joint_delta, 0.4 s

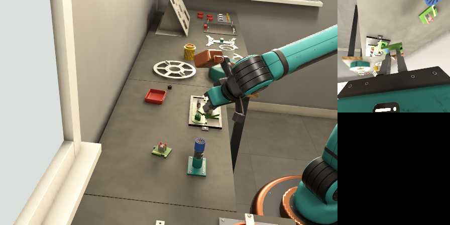R joints -41 -13 119 -42 73 96, 507 199 149, 48 -43 -77, 67 74 0, 17. Camera 379 1153 685, 22 -83 -51, -95 -30 7

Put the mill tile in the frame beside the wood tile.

R619506498513597613483
